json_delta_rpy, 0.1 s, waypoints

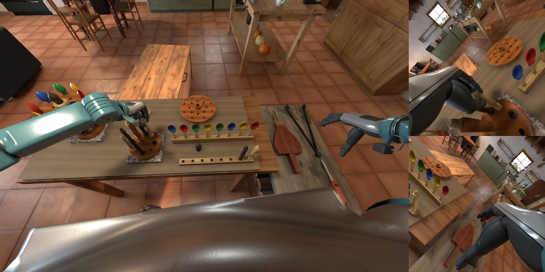R 295 -469 266, 0 0 -100, 100 0 0, 96, tips 15 -12 123, 21 106 124, 4 106 125. L 507 202 188, 0 0 -100, -97 25 0, 11, tips 16 -33 124, 21 -61 125, 3 -57 125. Base. Camera 103 -9 682, 52 -7 -85, -13 -99 0

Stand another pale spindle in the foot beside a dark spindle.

{"right": {"position": {"x": 0.3, "y": 0.0, "z": -0.3}}, "left": {"position": {"x": -0.4, "y": 0.2, "z": -12.6}, "rotation": {"roll": 0.0, "pitch": -0.1, "yaw": 0.0}, "grip": 0.00, "thumb": {"thumb_x": 0.0, "thumb_y": -9.4, "thumb_z": -2.0}, "index": {"index_x": -0.5, "index_y": 6.3, "index_z": -2.0}, "middle": {"middle_x": 0.3, "middle_y": 3.0, "middle_z": -1.2}}}
